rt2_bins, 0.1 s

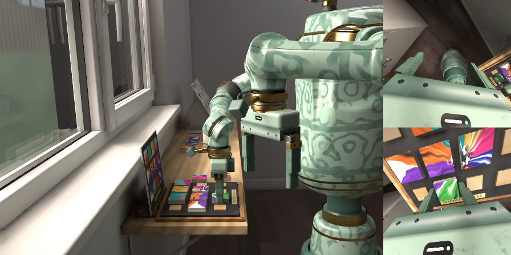R 365 8 32, 0 0 -100, 0 -100 0, 56. L 259 437 239, 0 0 -100, 57 -82 0, 110. Base. Camera 329 1181 480, 9 -98 -20, -100 -9 -4

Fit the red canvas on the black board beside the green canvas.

0 128 128 132 128 128 128 106 128 128 128 128 128 128 0 128 128 128
